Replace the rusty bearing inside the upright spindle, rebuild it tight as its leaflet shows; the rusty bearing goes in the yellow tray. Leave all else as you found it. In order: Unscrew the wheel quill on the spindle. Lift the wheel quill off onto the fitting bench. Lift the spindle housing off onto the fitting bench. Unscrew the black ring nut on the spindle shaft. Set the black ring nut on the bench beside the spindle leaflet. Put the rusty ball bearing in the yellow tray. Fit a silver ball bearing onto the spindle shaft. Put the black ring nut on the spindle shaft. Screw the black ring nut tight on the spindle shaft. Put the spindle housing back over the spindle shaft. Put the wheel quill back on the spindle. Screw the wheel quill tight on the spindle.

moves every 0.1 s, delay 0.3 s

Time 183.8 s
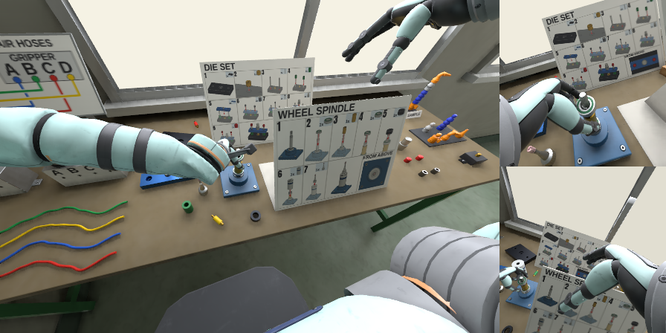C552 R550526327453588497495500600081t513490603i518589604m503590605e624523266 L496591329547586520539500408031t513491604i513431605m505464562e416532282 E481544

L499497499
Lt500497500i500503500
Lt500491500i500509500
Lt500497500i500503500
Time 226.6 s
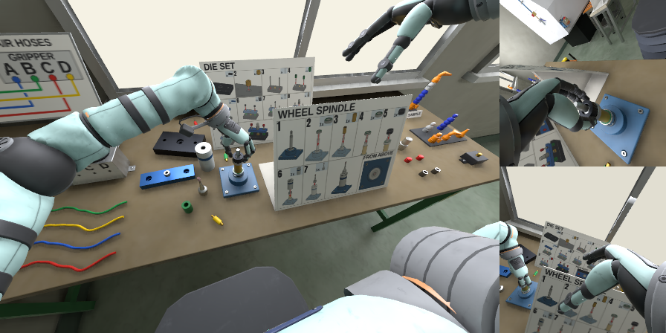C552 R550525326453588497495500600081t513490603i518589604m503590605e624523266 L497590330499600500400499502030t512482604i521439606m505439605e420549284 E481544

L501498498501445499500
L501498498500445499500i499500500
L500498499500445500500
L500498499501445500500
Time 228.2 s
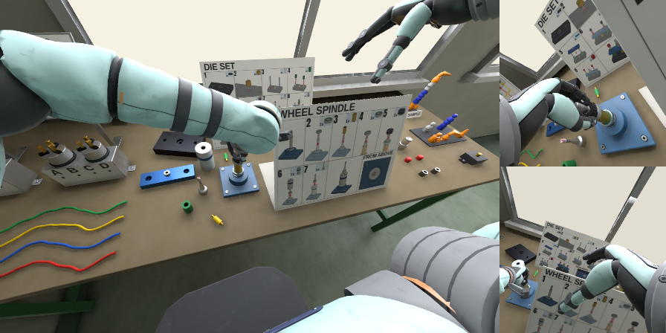C552 R549525326453588497495500600081t513490603i518589604m503590605e624523266 L497590330500600500549500413026t513480604i520443605m505442605e443517283 E481544

L499499498500552500500t501485496i499508498m500507498
L499498498500555499500t501483496i499509498
L499499499500555499500t501481494i499510497m500509497
L499499499500555499500
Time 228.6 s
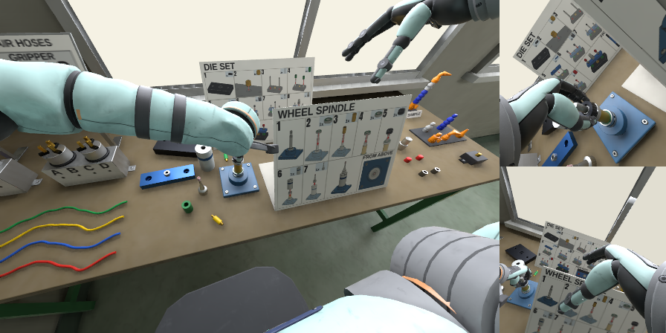C552 R550525327453588497495500600081t513490603i518589604m503590605e624523266 L497590330499600500489500401025t513480604i520443605m505442605e426525284 E481544

L499499499500555499500t500482495
L499498499500555499500
L499498499500555499500
L499499499500555499500
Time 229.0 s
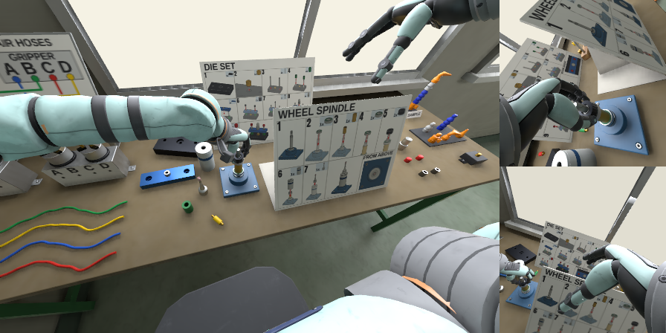C552 R550525326453588497495500600081t513490603i518589604m503590605e624523266 L497590330499600500419499441025t513479604i521443605m505442605e414538282 E481544

L499499499499552499500t500489497i499506498m500505498
L499498499499543499500t499498500i500502500m500501500
L499498497500526499500t499501500i500501500m500499500
L499498497500498500500t498502500i500499500m500498500
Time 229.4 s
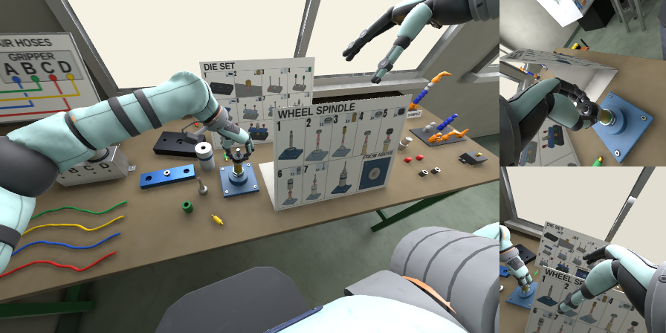C552 R550525326453588497495500600081t513490603i518589604m503590605e624523266 L497590330500600500402500518025t514479604i521441605m505442605e423550285 E481544

L499499498500473501500t499503500m500497500
L498499498500456501500t499503500i500498500m500497500e466489490
L499498499500447500500t500503500i500497500m500496500
L500498499501445499500
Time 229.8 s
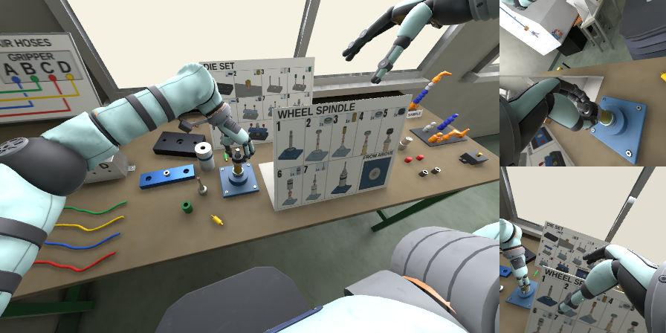C552 R549525326453588497495500600081t513490603i518589604m503590605e624523266 L496590330500600500402500521029t513481604i521440605m505440605e424551285 E481544

L501498498501445499500m500499500
L501498497500445499500t500501500
L500498498501445499500i499500500
L500497499501445499500
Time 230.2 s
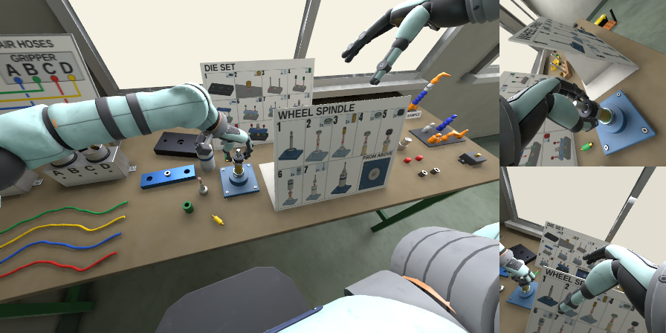C552 R550526327453588497495500600081t513490603i518589604m503590605e625524266 L497591330499600500418499443035t513484604i521437605m505436605e414537282 E481544

L501497499501445499500
L500498499501445500500
L500498499501448501500t499495500i500505500m500504500
L500497498501457501500m500505500
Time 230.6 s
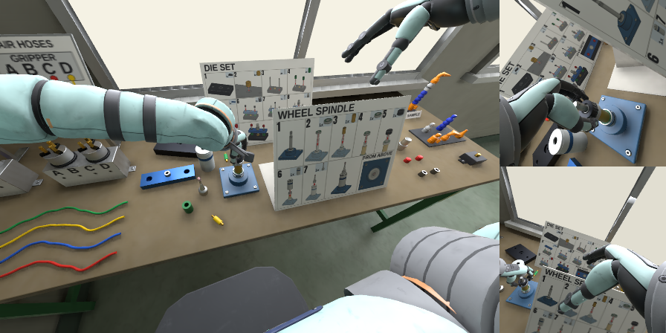C552 R550526327453588497495500600081t513490603i518589604m503590605e624523266 L497591330501600499486499401035t513484604i520437605m505437605e426523283 E481544

L500497498501475501500i500505500
L499498499501502501500t500501500i500505500m500505500
L498499499500526500500t501495499i499503499m500502499
L498499498500543500500t502487497i499505498m500504498
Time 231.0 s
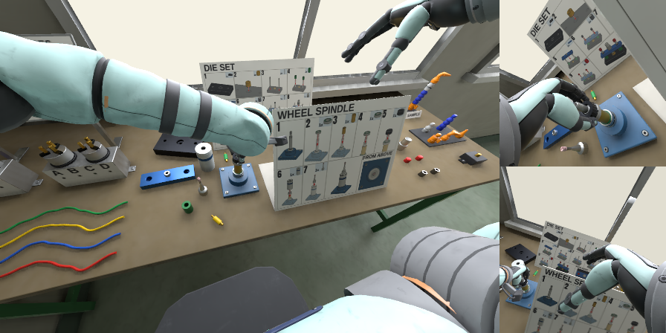C552 R549526327453588497495500600081t513490603i518589604m503590605e624523266 L496590330500600500545500411028t512482605i520441605m505441605e443516283 E481544

L499499498500552500500t502479494i499508497m500506497
L500498498500554500500
L500498499500551499500t497482495i499510498m500507498e463526495
L500498499500543499500t495483495
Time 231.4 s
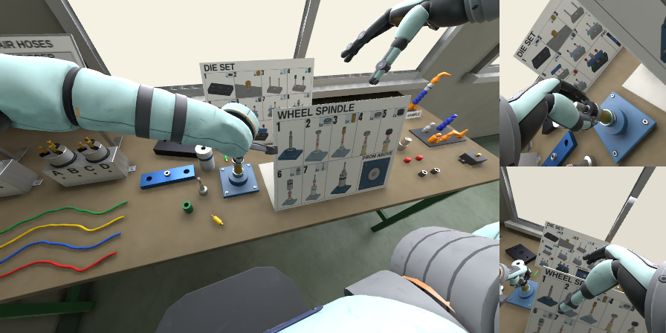C552 R549526327453588497495500600081t513490603i518589604m503590605e624523266 L497590330500600500490500401026t516480604i520442605m505442604e427523283 E481544

L500498499501530499500
L500498499501515499500
L499498499500505499500t493484495
hold
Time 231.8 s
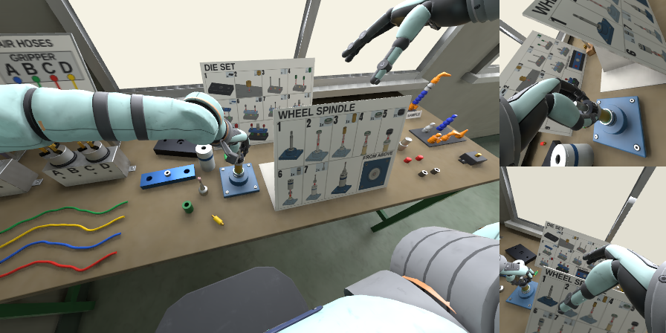C552 R550526327453588497495500600081t513490603i518589604m503590605e625523266 L497590330500600500433500425024t518478604i520442605m504443605e415532282 E481544

Lt491484495
Lt494490498i500506499m501504499
L499498499500501500500t499498500i500501500m500501500
L499499499500500500500t500501500i500499500m500499500
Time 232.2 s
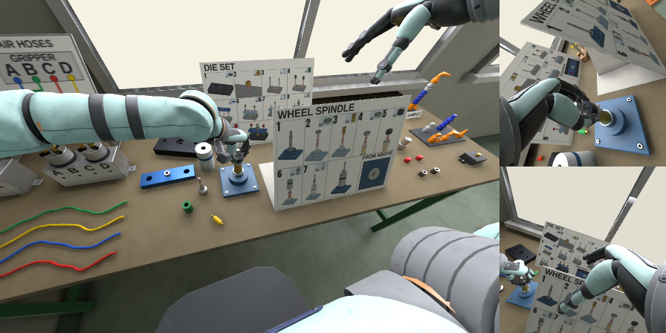C552 R550526327453588497495500600081t513490603i518589604m503590605e624523266 L497590330500600500430500428025t518479604i520442605m505442605e414533282 E481544

L499499499500493500500t500501500i500498500m500498500
L499499499500488500500t499502500i500498500m500498500
L499498499500486500500t499502500i500497500m500497500
L500498498502487503500t500503500i500497500m500497500
L501499498506493509500t498505500i500495500m500495500
L502499497509498514500t497505500m500495500
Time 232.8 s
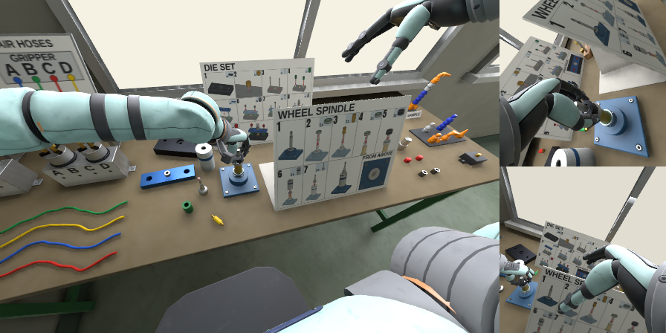C552 R550526327453588497495500600081t513490603i518589604m503590605e624523266 L497590330500600500439500420029t518482605i520440605m505440605e416530282 E481544

L503499497510500516500t496504500
L503499497510500516500m501498500
L502499497510500517500t498501500
L501499497508500514500
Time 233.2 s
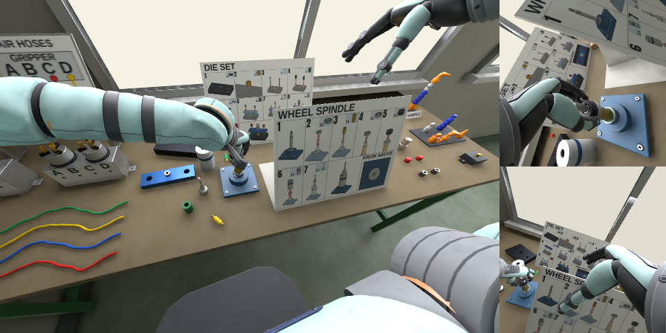C552 R550526327453588497495500600081t513490603i518589604m503590605e624523266 L497590330485598510447500415039t516486605i520435605m505435605e424524283 E481544

L500499498504500507500t499500500
hold
hold
hold
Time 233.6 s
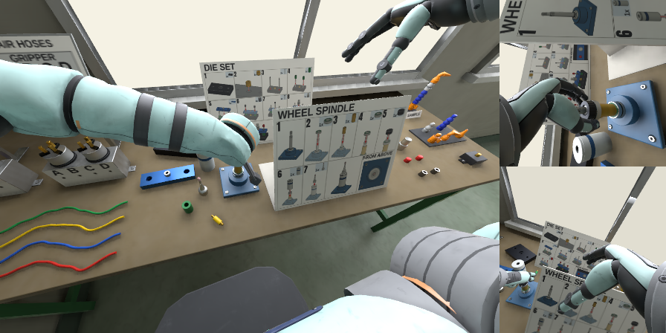C552 R550526327453588497495500600081t513490603i518589604m503590605e624523266 L497590330465591522447500415041t514487605i520434605m506434605e433521284 E481544

hold
hold
L501499498
hold
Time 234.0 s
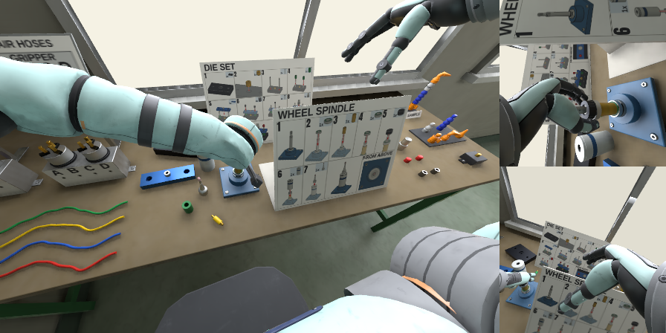C552 R550526327453588497495500600081t513490603i518589604m503590605e624523266 L497591330465591522447500415041t513487605i520434605m506434605e433521284 E481544

hold
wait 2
L499499499501500501500t500498500i500502500m500501500
Lt500495500i500505500m500505500
L499498498i500505500
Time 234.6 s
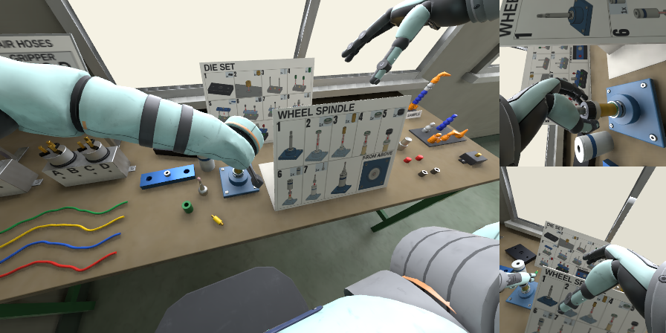C552 R550526327453588497495500600081t513490603i518589604m503590605e624523266 L497591330465591522447500415041t513487605i520434605m506434605e433521284 E481544

Lt500495500i500506500m500505500
Lt500496500i500506500m500505500
Lt500496500i500503500m500505500
Lt500499500i500500499m500505500
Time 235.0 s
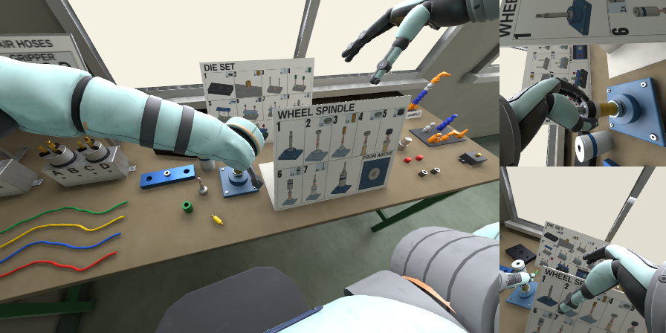C552 R550526327453588497495500600081t513490603i518589604m503590605e624523266 L497591330464590523447500415032t513483605i520439606m506439605e433520284 E481544

Lt500495499i499505499m500502499
Lt502476492i498514496m499510496
Lt504460481i497523492m499518491
L499499499500501500500t506455475i497525490m499522489
L499499499500506500500m499522489
L499499498500513500500t505456475i495525490m498523489
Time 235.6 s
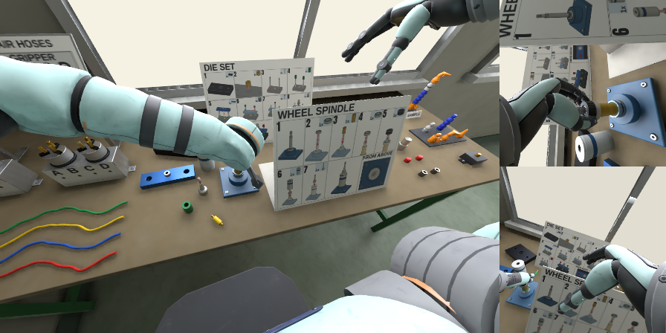C552 R549526327453588497495500600081t513490603i518589604m503590605e624523266 L497591330464590523447500415025t513479604i520442605m505442605e433520284 E481544

L499500497500517500500t504456474
L499499498500518500500i490522491
L497499500500518500500i489518493m501523487
L497499501500518500500e485505497
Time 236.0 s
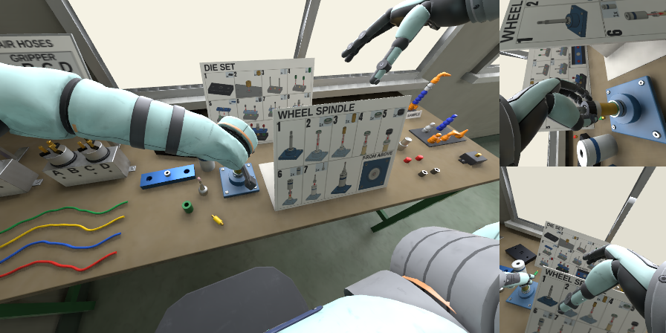C552 R550526327453588497495500600081t513490603i518589604m503590605e624523266 L497590330468590528434500425020t515478604i528448604m503443605e428522284 E481544

L497499501500518500500t502459476i494523490m503524487
L497500500501518500500
L497500500501518501500
L497500500500517501500
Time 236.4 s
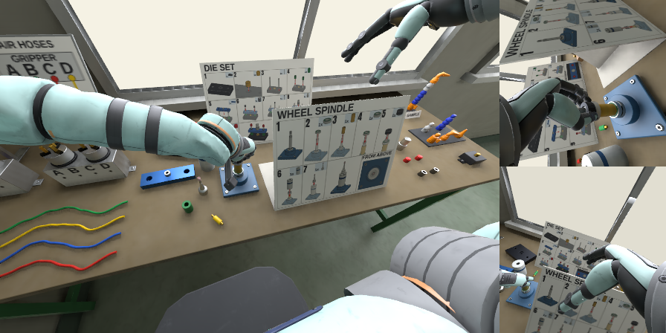C552 R549526327453588497495500600081t513490603i518589604m503590605e624523266 L497591330477591535417500445020t520477603i524445605m506442606e421525283 E481544

L498500500500512500500t495461477i494525489m502523486
hold
hold
Lt493461477m502524486
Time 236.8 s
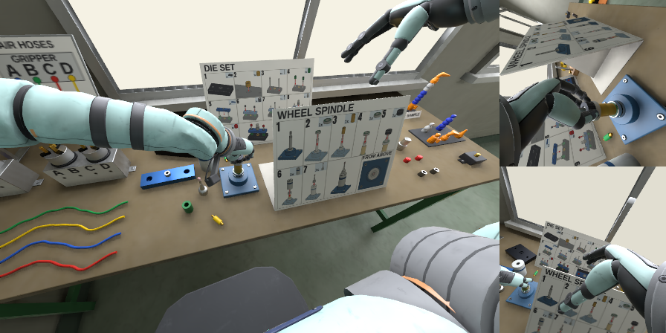C552 R550526327453588497495500600081t513490603i518589604m503590605e624523266 L497591330485591539406499465019t522475603i522444605m502444606e417525281 E481544

hold
L497500503t493462477i494520490
Li494518491m501525485
hold
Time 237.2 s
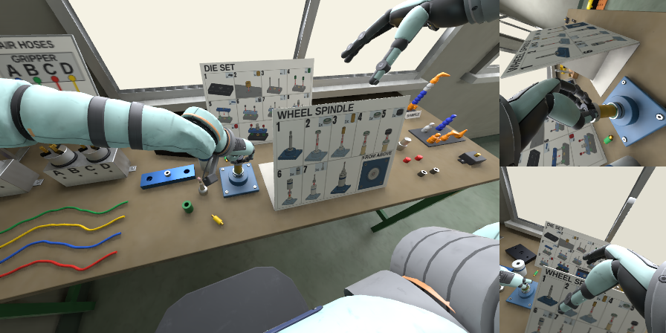C552 R550526327453588497495500600081t513490603i518589604m503590605e624524267 L497591329485591539406500466015t520474603i523449604m503443605e416525282 E481544

Lt502461476i499520491m501522488
L498499501500500500500
hold
Lt499469479i495514494m494524489
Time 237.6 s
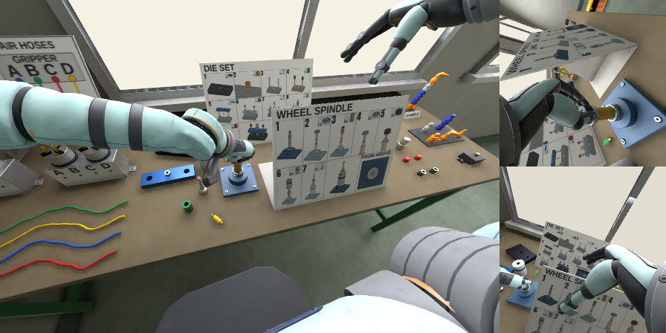C552 R549526327453588498495500600081t513490603i518589604m503590605e624523267 L497591329486591539406500467016t517474603i517448604m506444605e416526282 E481544

Lt499478485
Lt500478485i492519492
Lt503481486i493522489m497521489
Lt504484488i495520490m497523488
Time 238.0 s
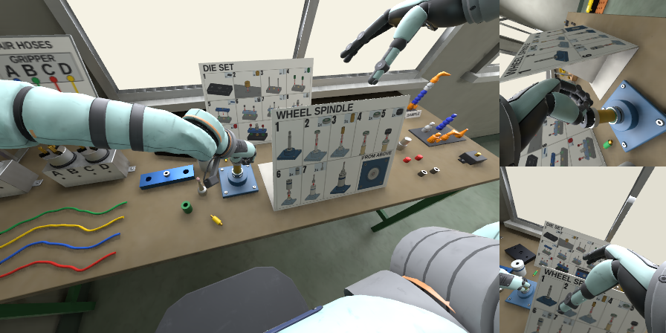C552 R549526327453588497495500600081t513490603i518589604m503590605e623523266 L498591328486591538406500467000t516452595i522452604m507450603e415526281 E481544

Li496519490m498524486
Lt503490492i497512493m498521488
Lt500509504i500498499m499507495
Lt498533511i503480503m500491500
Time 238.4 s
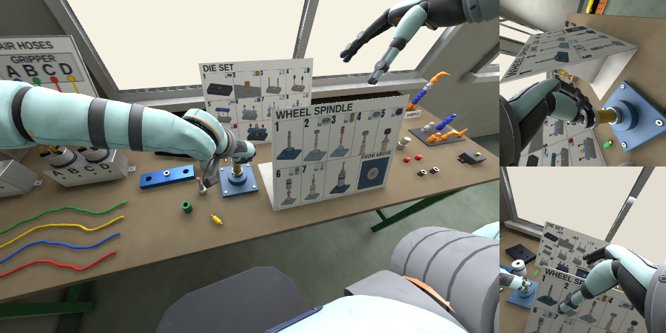C552 R549526327453588497495500600081t513490603i518589604m503590605e623523267 L498591328487591538405500468000t513447593i519460602m506449605e415526281 E481544

Lt498542512i504475503m500485501
Lt499542511i503475503m500485501
Lt498547509i500486500
Lt497552508i499495500m500497500
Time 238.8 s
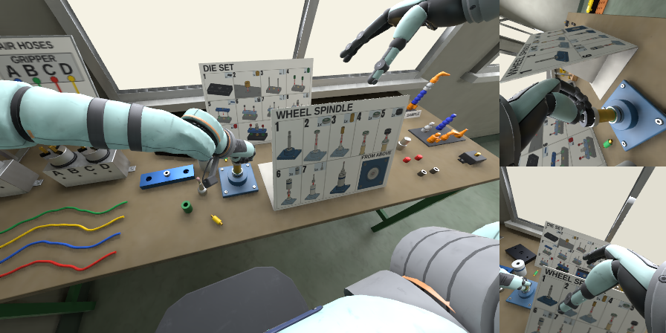C552 R549526327453588497495500600081t513490603i518589604m503590605e623523267 L498590328487591539406500467000t514452594i521446605m506442605e416525281 E481544

Lt498556505i499500500
Lt497557502i499501500
Lt498557500
Lt499556499
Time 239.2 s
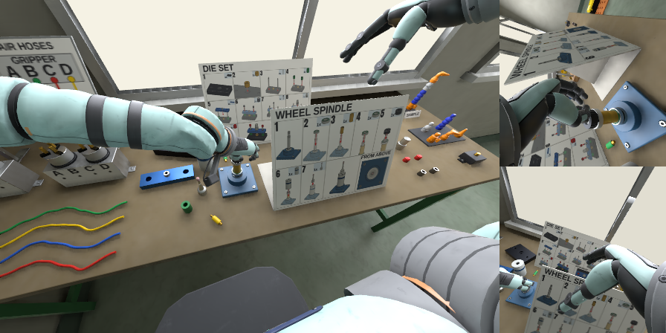C552 R549526327453588497495500600081t513490603i518589604m503590605e622523267 L498589328487591539406500467018t515462598i521432605m506433606e415525282 E481544

Lt500555498i499501500
hold
Lt499554498
Lt501553498
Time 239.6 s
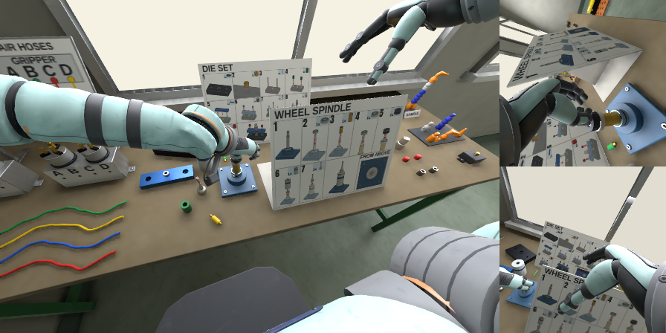C552 R548526327453588497495500600081t513490603i518589604m503590605e622523268 L499588328487591539406501467021t515466601i520434605m506433606e415524282 E481544

Lt502552499
Lt502551499
L494506507t500514498i500498501m500498500
L499492505501500500500t497484502i500498500
L501485501t496477503
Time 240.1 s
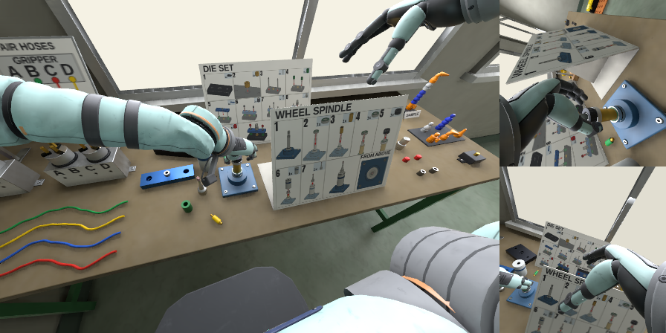C552 R549526327453588497495500600081t513490603i518589604m503590605e624523267 L497591329486591539406500466065t517511602i520434605m506433606e416526282 E481544

L501484498t497482502
L499486498501500500500t498490500
L498488499
L498491500t500498500
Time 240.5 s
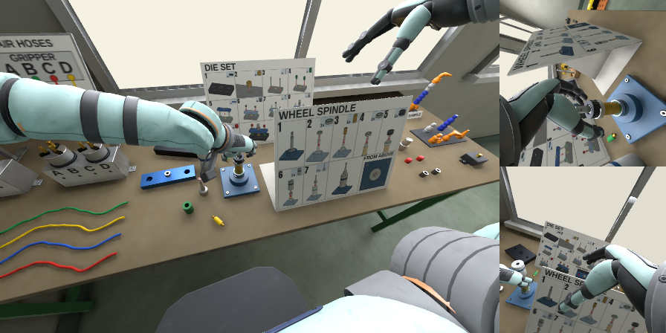C552 R550526327453588497495500600081t513490603i518589604m503590605e624524265 L497587330486591539406500466050t513494604i520432605m506432606e416523280 E481544

hold
hold
hold
hold
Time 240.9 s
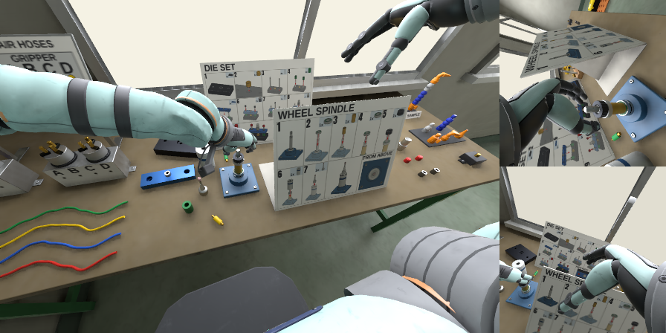C552 R550526327453588497495500600081t513490603i518589604m503590605e625523266 L497583330486591540406500466046t513490604i520432605m506432606e416521279 E481544

hold
hold
hold
hold
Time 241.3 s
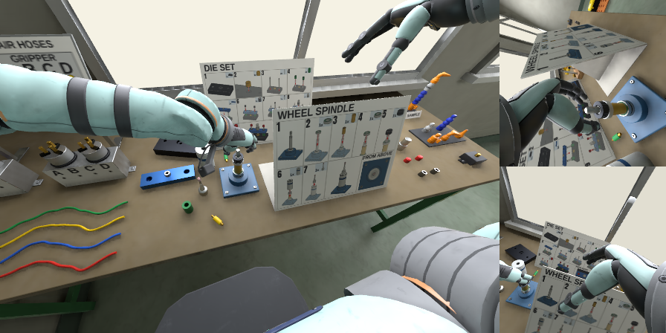C552 R550526327453588497495500600081t513490603i518589604m503590605e624524266 L497583330486591540406500466046t513490605i520432605m506432606e416521279 E481544

hold
L500500498500493500500t500498500i500501500m500502499
L500501499501486500500t500492499i500504500m500505499
L501502499501484500500t500497500i500502501m500502500
L501503499500484500500t500501500i500500501m500499500
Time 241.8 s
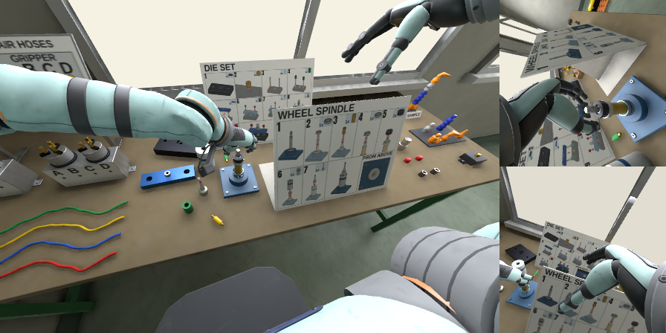C552 R550526327453588497495500600081t513490603i518589604m503590605e624524266 L497584330485591539406500465046t513490605i520432605m506432606e417520279 E481544

L500504499500483500500i500498500
L500504499500483500500m500499500
L500505499500483500500t500501500
L500506499500483501500
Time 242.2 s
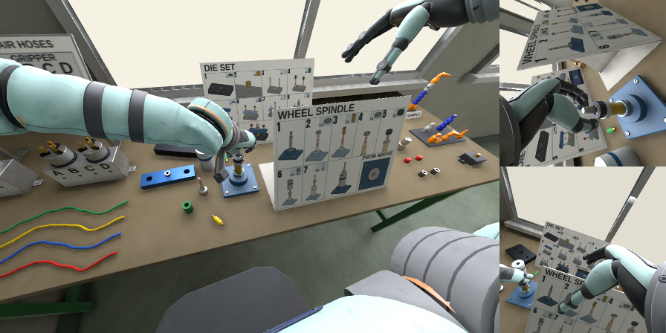C552 R550526327453588497495500600081t513490603i518589604m503590605e624523266 L497585330476591535418500443041t513487604i520434606m506434605e422519281 E481544

L500508500501486501500
L500508499501490500500
L500505499500495500500
hold
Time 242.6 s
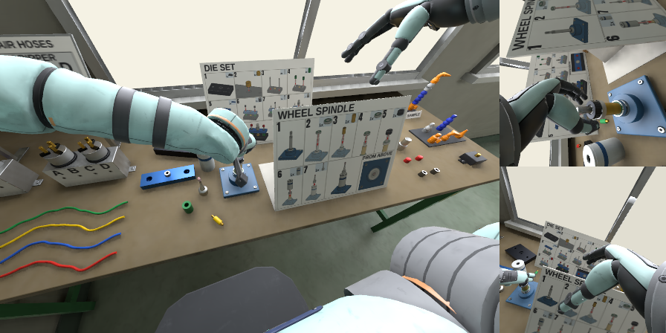C552 R550526327453588497495500600081t513490603i518589604m503590605e624523266 L497588330468591527435500424043t513488604i520433605m506433605e430519283 E481544

hold
L499498498
Lt500499500
Li500501500m500501500
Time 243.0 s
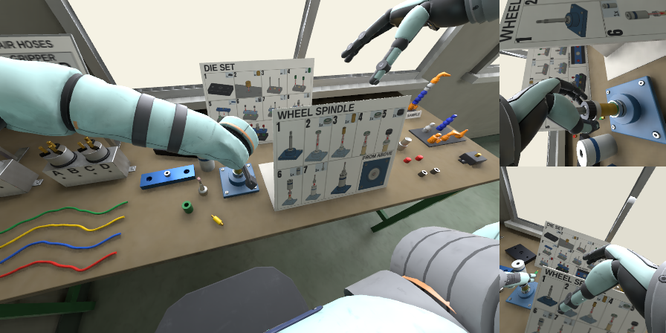C552 R549526327453588497495500600081t513490603i518589604m503590605e624523266 L497591330466590525440500420043t513488604i520433605m506433605e432520283 E481544

Lt500497500i500503500m500503500
Lt500495500i500505500m500505500
Li500505500m500505500
Lt500496500i500505500m500505500
Lt500496500i500505500m500505500
Lt500496500i500505500m500505500
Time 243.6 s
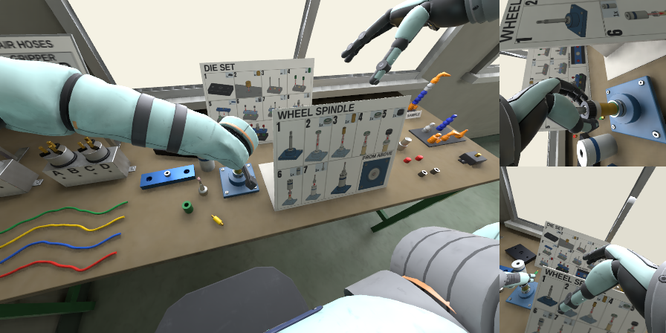C552 R550526327453588497495500600081t513490603i518589604m503590605e624523266 L497591330466590525440500420035t513484604i520437605m506437605e432519283 E481544

Lt500496500i500505500m500505500
Lt500492498i499504499m500504499
Lt502474491i498512496m499512495
Lt505459479i497520492m499519490
L499499498500501499500t506456475i497523491m499522489
L499498498500508499500t506456475i497524491m499523489
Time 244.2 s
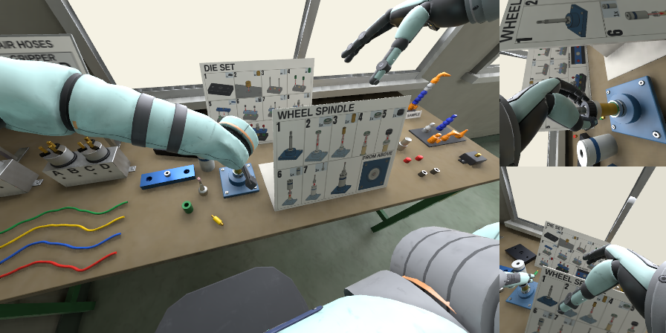C552 R549526327453588497495500600081t513490603i518589604m503590605e624523266 L497591330466590525440500420026t513480604i520442605m506442605e432519283 E481544

L499498498500515500500m498523488
L498499498501518500500e484506498
L498498499501519500500i501525490
L498498499500519500500
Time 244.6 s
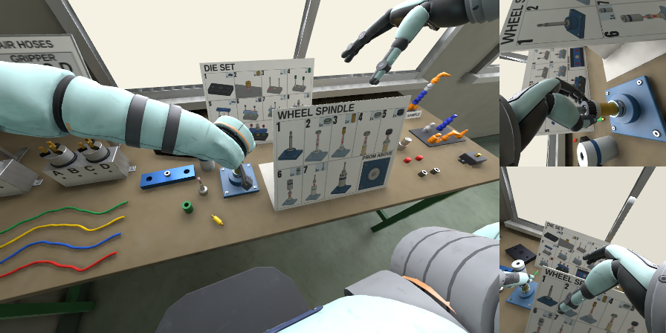C552 R550526327453588497495500600081t513490603i518589604m503590605e624523266 L497591330469591529431500428024t514478604i516442605m505443605e427521283 E481544

L498498499500519499500t501459476i502527489
L499499499501519499500t498461479i501526490m502521489
L499499499501518499500t494467484i500522492m502517491
L499499499501512499500t494464482i499523491m502519490
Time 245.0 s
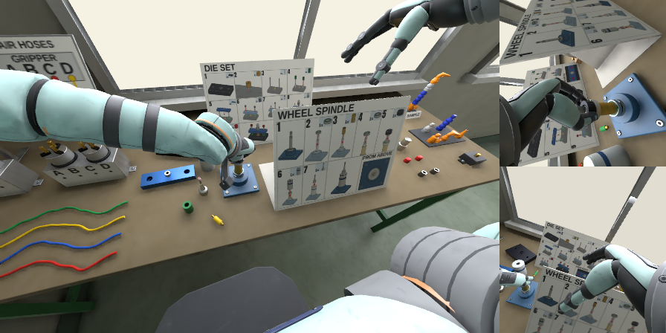C552 R550526327453588497495500600081t513490603i518589604m503590605e624524266 L497591330478591536414499450022t520477603i517441605m502444605e421523282 E481544

Lt494461479i502527490m501521489
Lt496459476i500528489m502522488
Li495524491
Lt497457475i491521492m497521489
